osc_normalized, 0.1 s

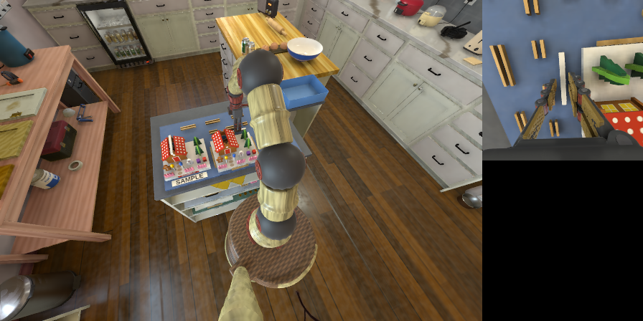R 591 -260 54, 0 0 -100, -92 39 0, 26. Base. Camera 31 147 836, 39 -31 -87, -62 -79 0

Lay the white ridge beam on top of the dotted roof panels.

[0.002, 0.000, -0.021, 0.000, 0.000, 0.000, 0.61, 0.000, 0.000, 0.000]
